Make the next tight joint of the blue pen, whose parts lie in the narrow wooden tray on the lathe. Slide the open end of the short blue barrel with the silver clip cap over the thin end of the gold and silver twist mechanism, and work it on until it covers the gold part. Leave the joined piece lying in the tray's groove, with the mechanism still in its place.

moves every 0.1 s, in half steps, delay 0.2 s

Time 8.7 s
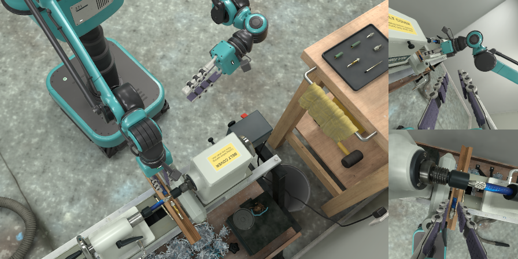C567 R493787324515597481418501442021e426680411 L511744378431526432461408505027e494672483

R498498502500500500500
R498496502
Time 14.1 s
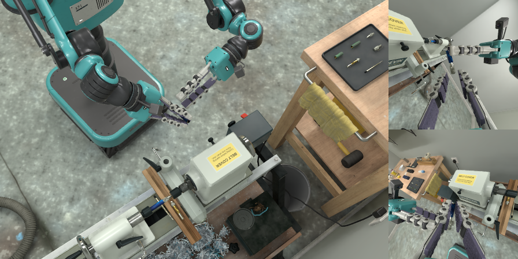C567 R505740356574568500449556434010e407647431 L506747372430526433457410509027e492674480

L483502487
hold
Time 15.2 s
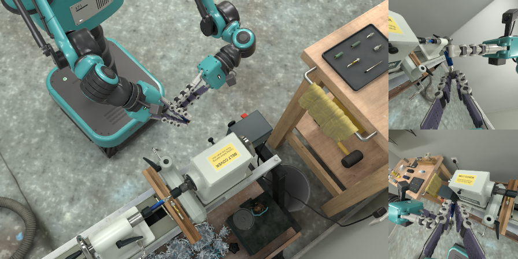C567 R505740356574568500449556434010e407647431 L502748369430526434456411511011e491676478

hold
R498496502500500500516
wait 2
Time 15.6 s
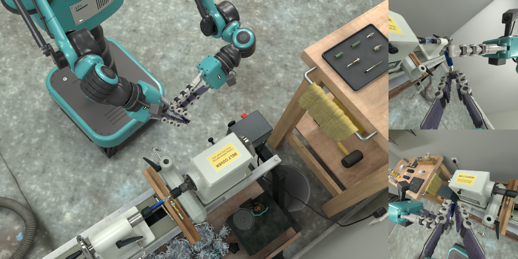C567 R505740356574568500449556434010e407647431 L502748369430526434456411511011e491676478

hold
R498494502
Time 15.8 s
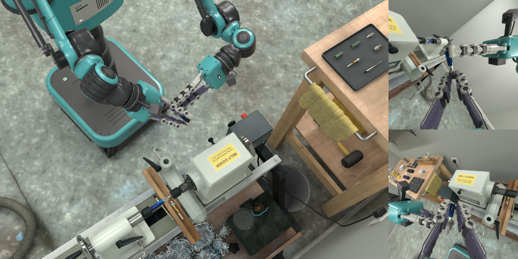C567 R505740356574568500449556435026e407647431 L502748369430526434456411511011e491676478

R495490503
R483486497498502502500
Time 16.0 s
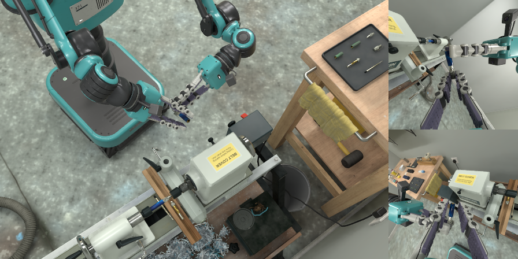C567 R505740356574568500449556435026e407647431 L502748369430526434456411511011e491676478

R466482487494504509500
R453488471489508517500
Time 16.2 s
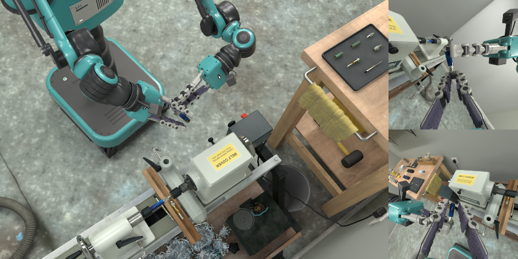C567 R504739356573568500449555435026e407646432 L502748369430526434456411511011e491676478

R443500455483512524500
R446524438478516531500
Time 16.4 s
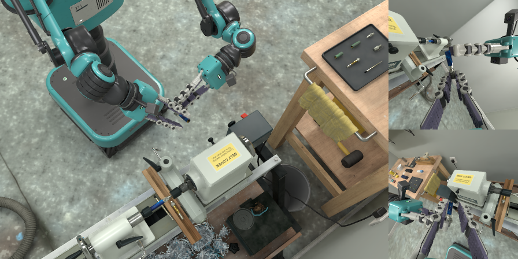C567 R501738354571571497445552434026e405645433 L502748369430526434456411511011e491676478

R456550426475518536500
R468578419474520540500
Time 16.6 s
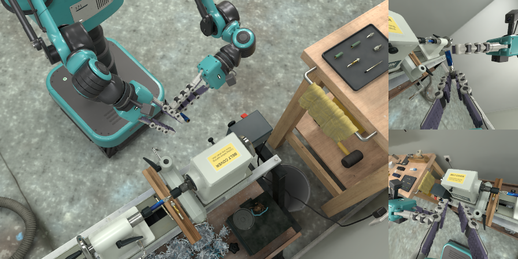C567 R496740349565576490439544434026e404644434 L502748369430526434456411511011e491676478

R482598416474522540500 L500496502
R493610418475520538500
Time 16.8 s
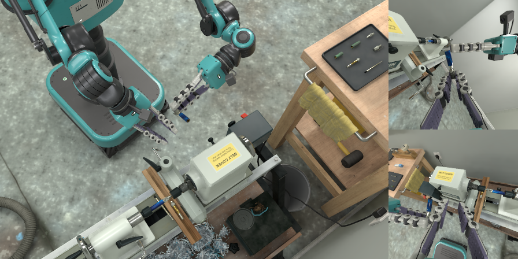C567 R493745342556581482432532435026e406646432 L502748369430526434456411511011e491676478

R499612420477518536500
R503612426480516531500
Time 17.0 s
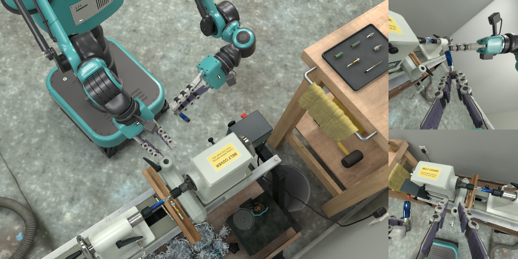C567 R492754335545585473425520437026e411651428 L502748369430526434456411511011e491676478

R510610432483512524500
R516606441487510517500
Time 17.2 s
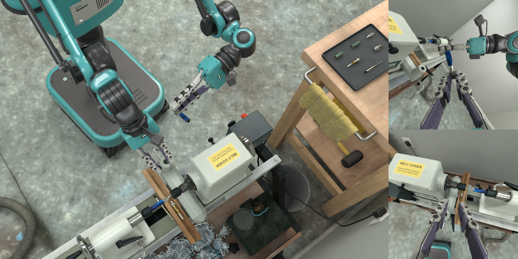C567 R493764328536587466421509440026e416657423 L502748369430526434456411511011e491676478

R522600450
R524588460
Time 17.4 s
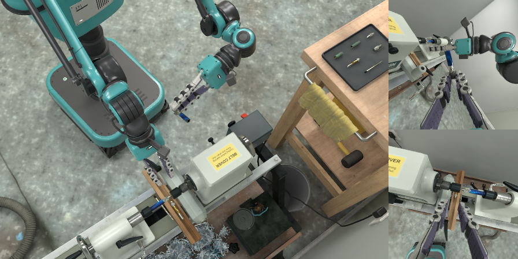C567 R494773323530587462419502442026e420664419 L502748369430526434456411511011e491675478

R522572469
R516552478
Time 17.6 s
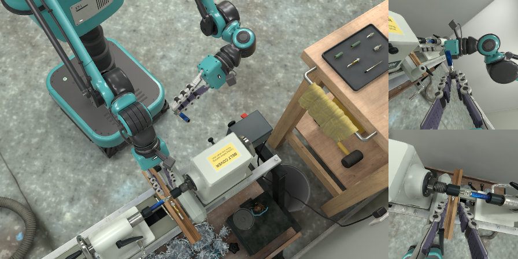C567 R496781319528587460418500443026e424672415 L502748369430526434456411511011e491675478

R510532488
R505514495
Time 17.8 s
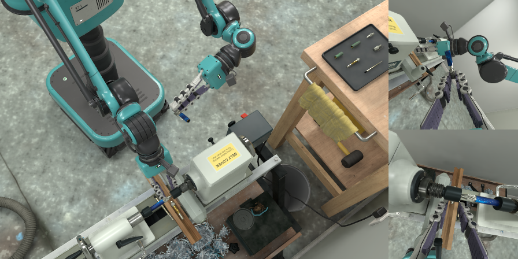C567 R497786317528587460418500443026e426677412 L502748369430526434456411511011e491675478

R502504500
hold
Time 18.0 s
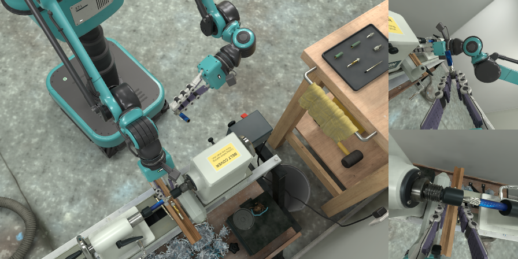C567 R498788316528587460418500443026e426679412 L502748369430526434456411511011e491675478

hold
hold
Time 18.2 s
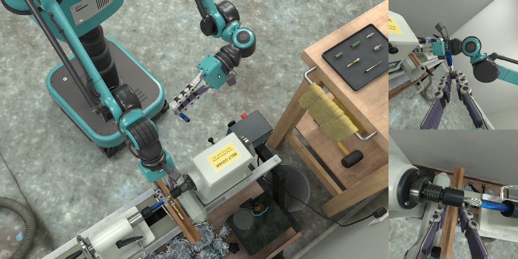C567 R498789316528587460418500443026e426679411 L502748369430526434456411511011e491675478

R502504498500498500497
R505512495
R508524490500498500495
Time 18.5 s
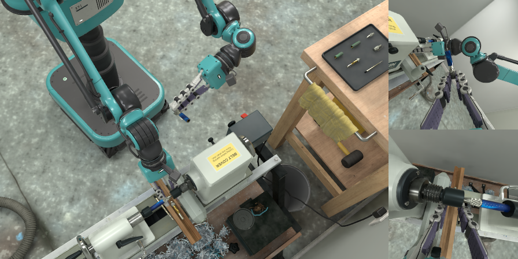C567 R498789316528587460418500443026e426680411 L502748369430526434456411511011e491676478

R510530488500498500500
R508530488
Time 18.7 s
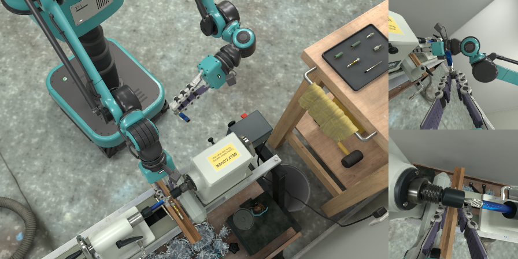C567 R499790315528587460418500442021e427682410 L502748369430526434456411511011e491676478

R506522491
R503512495
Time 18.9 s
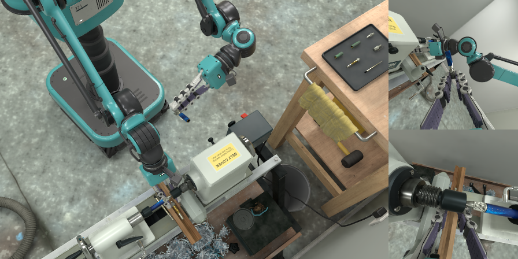C567 R500793314528587461419500442021e428685409 L502748369430526434456411511011e491676478

R502504500
hold
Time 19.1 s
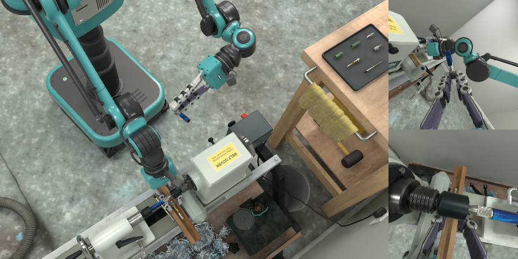C567 R500795313528587461419500442021e428687409 L502748369430526434456411511011e491676478

hold
R502500502500500500479
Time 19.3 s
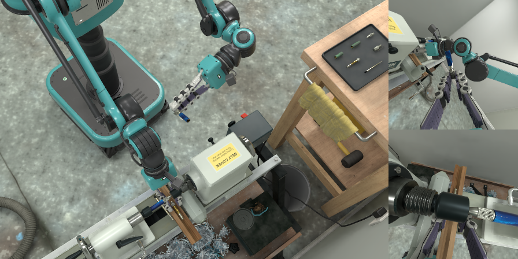C567 R500795313528587461419500442021e428687409 L502748369430526434456411511011e491676478

hold
hold
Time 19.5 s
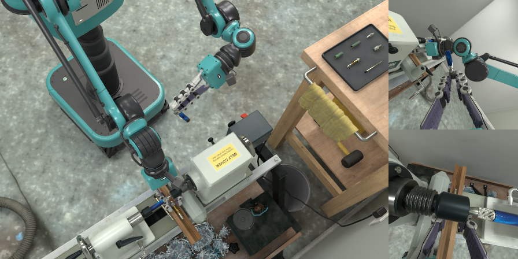C567 R500795313528587460419500442021e428687409 L502748369430526434456411511011e491676478

hold
hold
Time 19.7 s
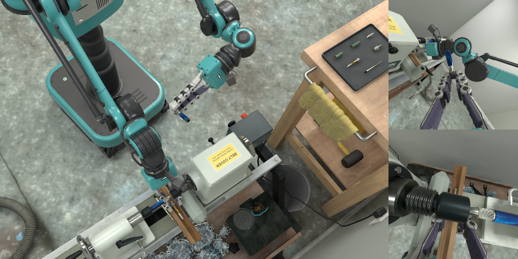C567 R500795313528587460419500442011e428687409 L502748369430526434456411511011e491676478

hold
hold
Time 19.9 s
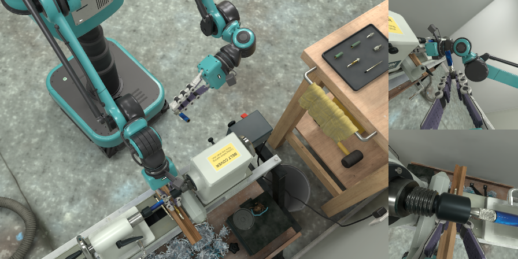C567 R500796313528587460419500442010e428687409 L502748369430526434456411511011e491676478

hold
R498496502 L500498502492502493500
R499490504 L502496500485506485500
R494476509 L503496497469512470500
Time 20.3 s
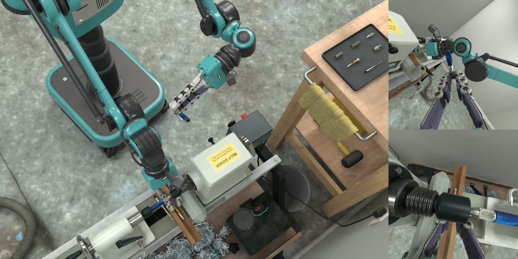C567 R500796313528587461419500442010e428687409 L502748369430526434456411511011e491676478

R487458517 L505496495454516457500
R478436531 L507496494438522442500
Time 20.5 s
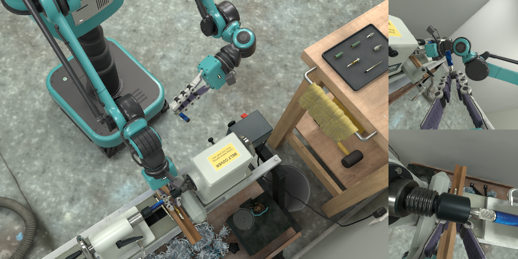C567 R500795313528587461419500442010e428686409 L503748368430526434450415518011e491676478

R470424543 L510494492428526431500
R462420559 L512494489421528427500
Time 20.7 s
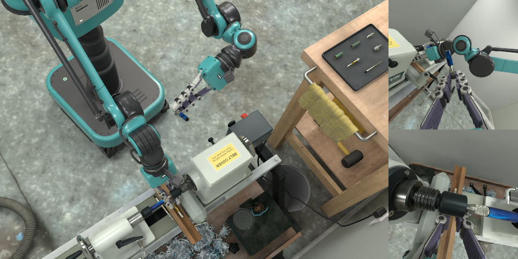C567 R499791315528587461419500442010e427681411 L503748368430526433440428534011e491676477

R452422574503498497500 L512496489418530423500
R447426589509496492500 L512496489418530421500
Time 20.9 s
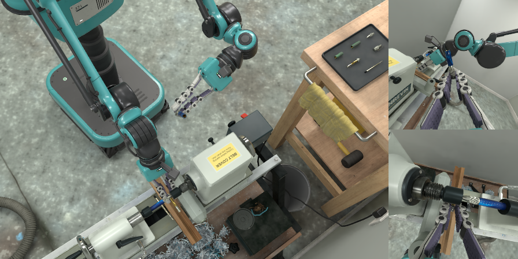C567 R496784319528587460419500442010e424674414 L504748367430526433431450553011e492677477

R444430602513494485500 L512496489418530421500
R447430614521492475500 L512494489418528421500
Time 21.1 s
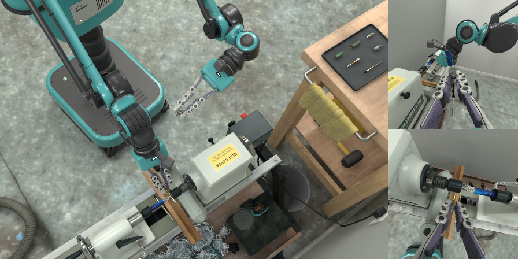C567 R492778325530587462419502441010e421665418 L505748366430526433429480567011e492679477

R450428621528490467500 L512496489418528421500
R454426622533488462500 L512496489418528421500
